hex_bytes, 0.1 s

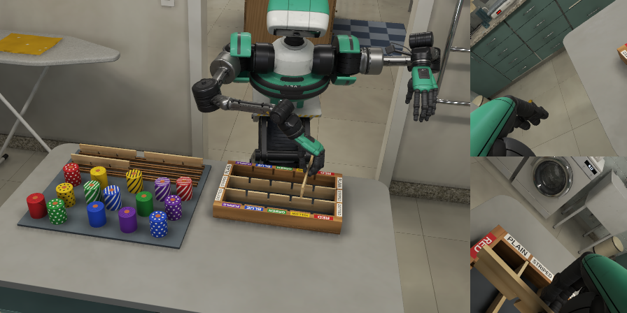R 256 918 1320, -4 99 -11, 99 2 -13, 1, tips 15 38 124, 21 54 126, 4 53 124, -12 50 121, -28 50 109. L 598 764 1457, 0 100 0, 1 0 100, 96, tips 15 12 123, 21 -106 124, 4 -106 125, -13 -107 122, -28 -104 102. Base. Camera 1057, 1 55 83, 100 -2 0

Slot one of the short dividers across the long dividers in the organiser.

8018528737F87FE7BAFFF800800800800800800800800800800800800800800800800800800800800800000800800800800800800800800800800800800800800800800800800
